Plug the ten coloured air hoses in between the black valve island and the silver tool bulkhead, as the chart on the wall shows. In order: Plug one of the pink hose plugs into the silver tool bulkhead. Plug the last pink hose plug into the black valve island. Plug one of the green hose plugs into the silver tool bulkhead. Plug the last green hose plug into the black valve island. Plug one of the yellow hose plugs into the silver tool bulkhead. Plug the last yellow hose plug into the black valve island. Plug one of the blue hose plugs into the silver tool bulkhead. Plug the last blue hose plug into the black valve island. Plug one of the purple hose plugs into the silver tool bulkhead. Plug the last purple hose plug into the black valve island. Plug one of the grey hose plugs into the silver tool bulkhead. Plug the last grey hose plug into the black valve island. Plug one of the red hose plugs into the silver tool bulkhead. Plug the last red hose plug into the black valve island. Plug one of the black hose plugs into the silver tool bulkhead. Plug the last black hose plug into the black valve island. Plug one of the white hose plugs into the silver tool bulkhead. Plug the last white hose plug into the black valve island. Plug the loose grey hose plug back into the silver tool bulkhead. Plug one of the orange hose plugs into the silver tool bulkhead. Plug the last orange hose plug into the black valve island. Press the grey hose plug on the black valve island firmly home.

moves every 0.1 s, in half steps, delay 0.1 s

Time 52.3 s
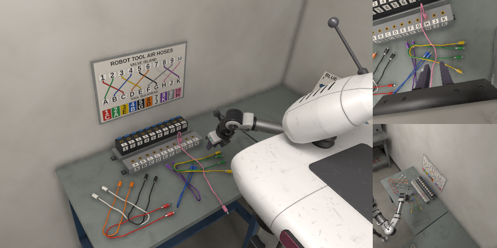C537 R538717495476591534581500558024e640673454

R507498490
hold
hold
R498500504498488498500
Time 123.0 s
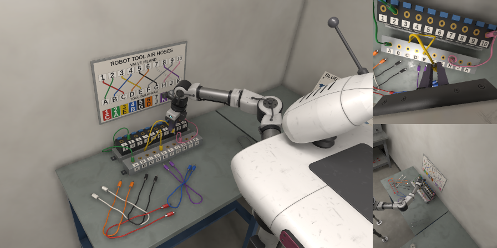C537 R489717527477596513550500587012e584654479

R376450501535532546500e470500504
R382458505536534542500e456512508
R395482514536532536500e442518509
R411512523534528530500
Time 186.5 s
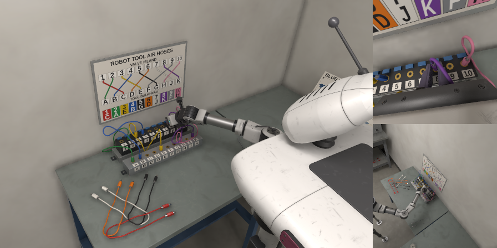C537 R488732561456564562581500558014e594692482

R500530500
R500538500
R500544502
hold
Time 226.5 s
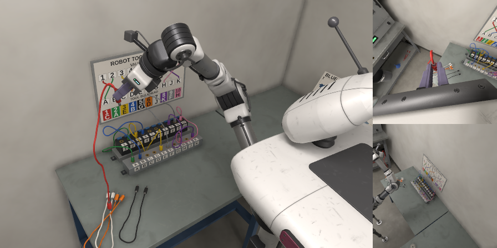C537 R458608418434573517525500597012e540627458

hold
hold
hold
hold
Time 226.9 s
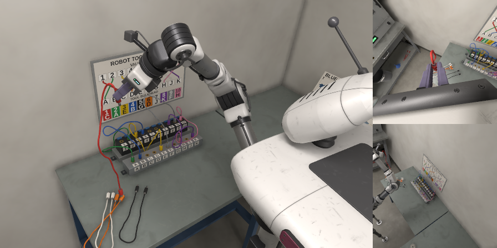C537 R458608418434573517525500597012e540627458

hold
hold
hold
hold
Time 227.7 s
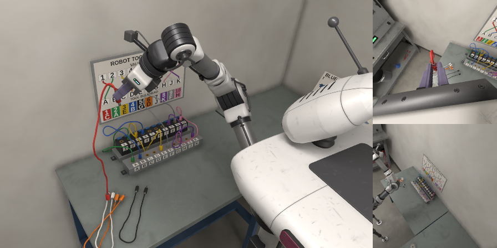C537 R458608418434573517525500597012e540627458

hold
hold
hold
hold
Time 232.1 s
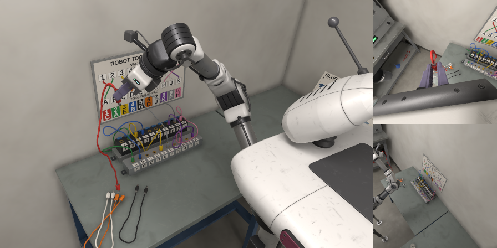C537 R458608418434573517525500597012e540627458

hold
hold
hold
hold
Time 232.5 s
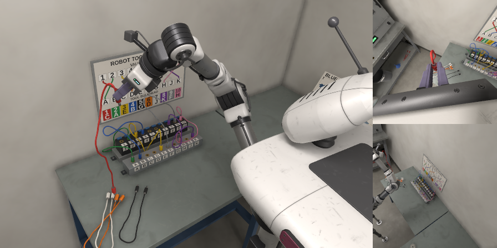C537 R458608418434573517525500597012e540627458

hold
hold
hold
hold
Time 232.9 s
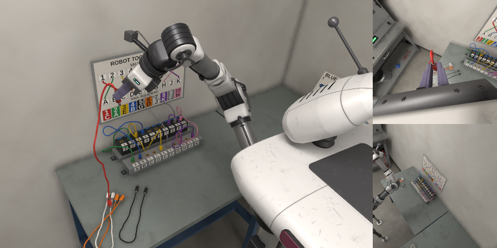C537 R458608418434573517525500597012e540627458

hold
hold
hold
hold
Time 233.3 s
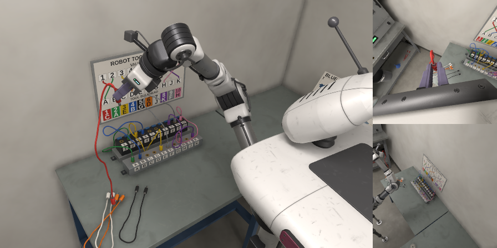C537 R458608418434573517525500597012e540627458

hold
hold
hold
hold
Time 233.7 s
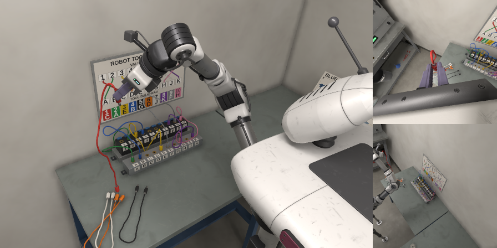C537 R458608418434573517525500597012e540627458

hold
hold
hold
hold
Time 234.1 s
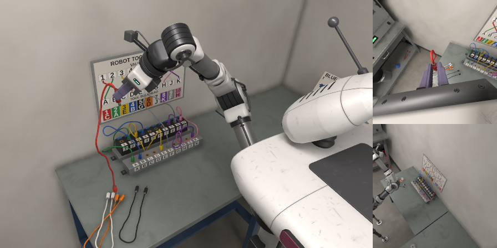C537 R458608418434573517525500597012e540627458

hold
hold
hold
hold
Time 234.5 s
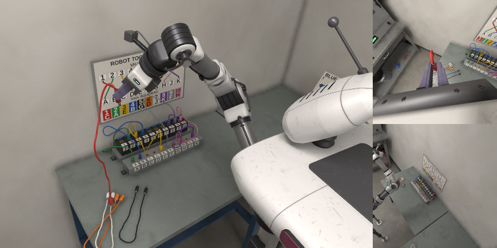C537 R458608418434573517525500597012e540627458

hold
hold
hold
hold
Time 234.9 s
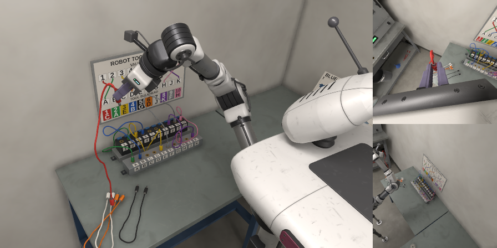C537 R458608418434573517525500597012e540627458

hold
hold
hold
hold
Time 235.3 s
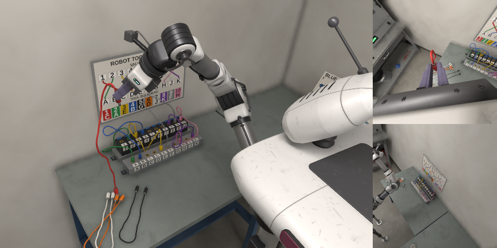C537 R458608418434573517525500597012e540627458

hold
hold
hold
hold
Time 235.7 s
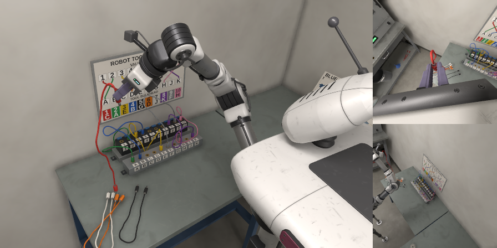C537 R458608418434573517525500597012e540627458

hold
hold
hold
hold
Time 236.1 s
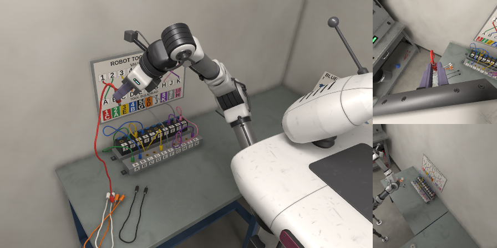C537 R458608418434573517525500597012e540627458

hold
hold
hold
hold
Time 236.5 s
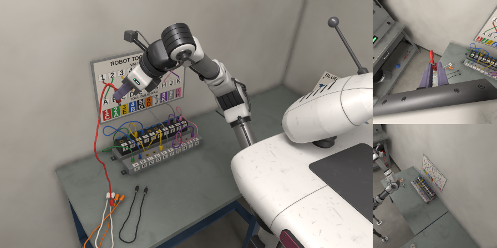C537 R458608418434573517525500597012e540627458

hold
hold
hold
hold
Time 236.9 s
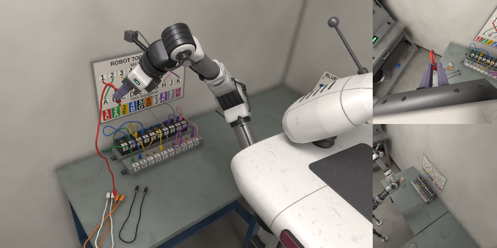C537 R458608418434573517525500597012e540627458

hold
hold
hold
hold
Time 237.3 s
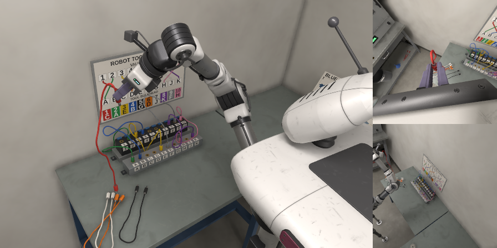C537 R458608418434573517525500597012e540627458

hold
hold
hold
hold
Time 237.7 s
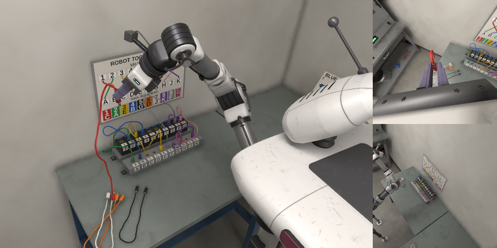C537 R458608418434573517525500597012e540627458

hold
hold
hold
hold
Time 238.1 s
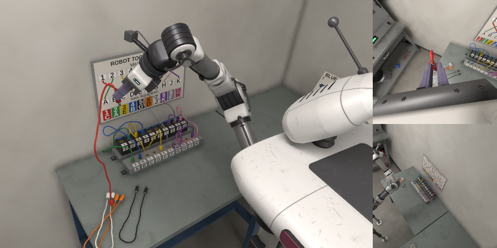C537 R458608418434573517525500597012e540627458

hold
hold
hold
hold
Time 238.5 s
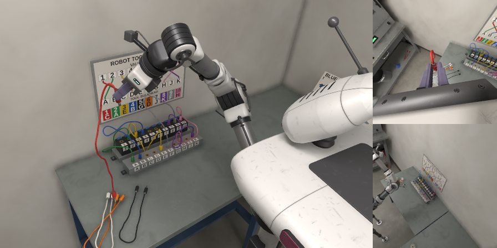C537 R458608418434573517525500597012e540627458

hold
hold
hold
hold
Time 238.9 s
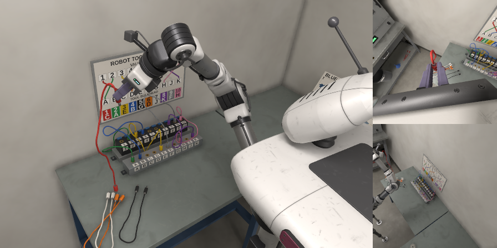C537 R458608418434573517525500597012e540627458

hold
hold
hold
hold
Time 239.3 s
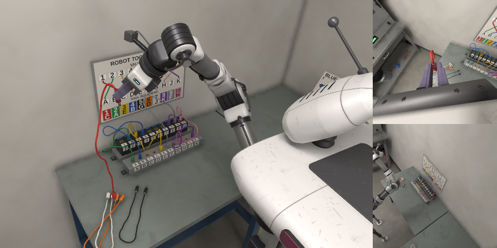C537 R458608418434573517525500597012e540627458

hold
hold
hold
hold
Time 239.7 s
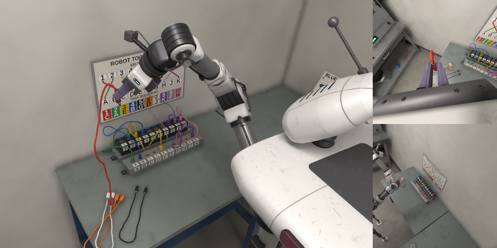C537 R458608418434573517525500597012e540627458

hold
hold
hold
hold
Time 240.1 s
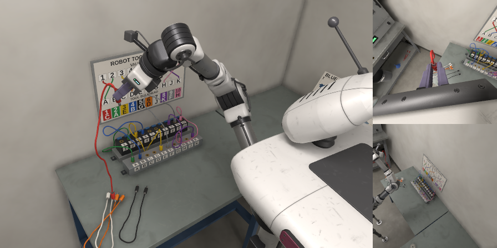C537 R458608418434573517525500597012e540627458

hold
hold
hold
hold
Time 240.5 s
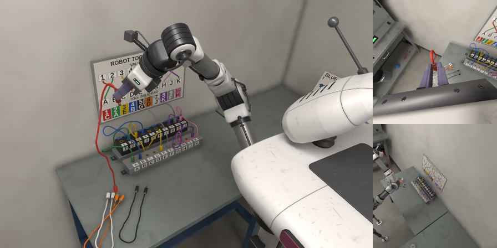C537 R458608418434573517525500597012e540627458

hold
hold
hold
hold
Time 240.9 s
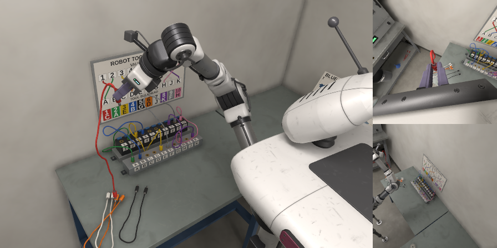C537 R458608418434573517525500597012e540627458

hold
hold
hold
hold
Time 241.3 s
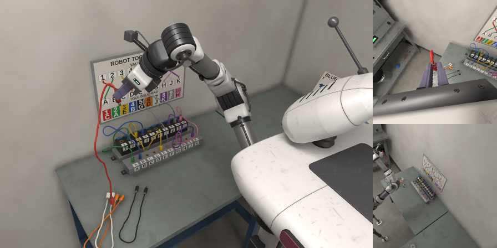C537 R458608418434573517525500597012e540627458

hold
hold
hold
hold
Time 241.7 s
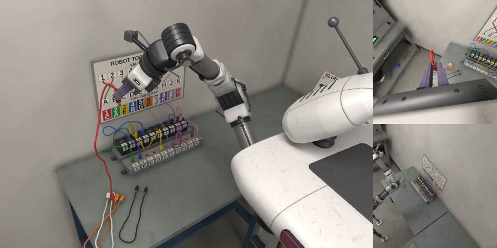C537 R458608418434573517525500597012e540627458

R517510511500506500500
R540520526500512500500
R565532544500520500500e544522538
R583540555500526500500e557528543
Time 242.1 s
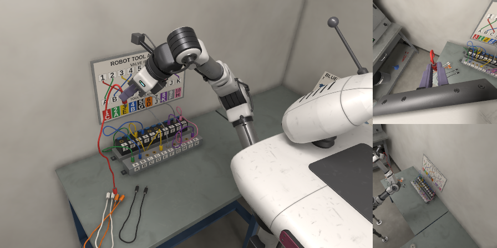C537 R463611421435573521530500595012e543628460

R596546565500530500500e592520541
R600550568500532498500e618512531
R604550568500532498500e631508521
R602550566500532498500e637510510
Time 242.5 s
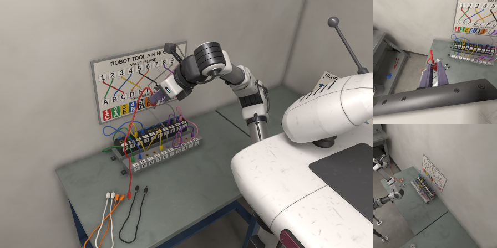C537 R483621435441573534550500587012e561633469

R602550568500532498500e634516500
R602550568500532498500e637518486
R602550568500532500500e637522476
R600550566500532500500e632526468
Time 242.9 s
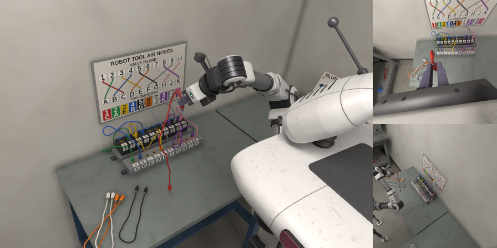C537 R501630448449573546566500575012e590636470

R594552565500530498500e622526459
R582556563498528498500e608532458
R550568561498522500500e571540478
R511580557500514500500
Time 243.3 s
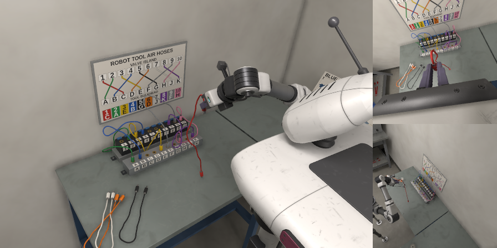C537 R521642462460573555581500559012e616642462

R473590552
R447592549
R425584552
R411574555500498500500e435526550
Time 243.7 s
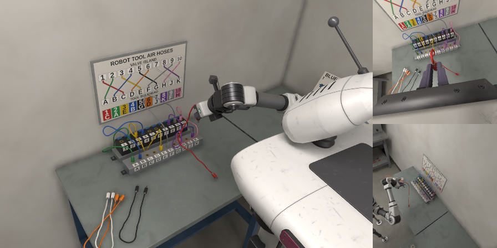C537 R515662475464573558585500553012e619650465

R403566558500496500500e421530555
R399564560e421524547
R403568560502496502500e428526538
R409576555
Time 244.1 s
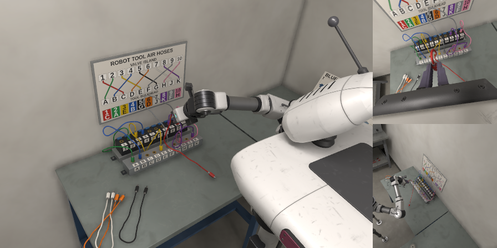C537 R496676487464574557584500554012e604655474

R417584553502496502500
R423592550
R431600548502496502500e451532519
R438606546504496502500
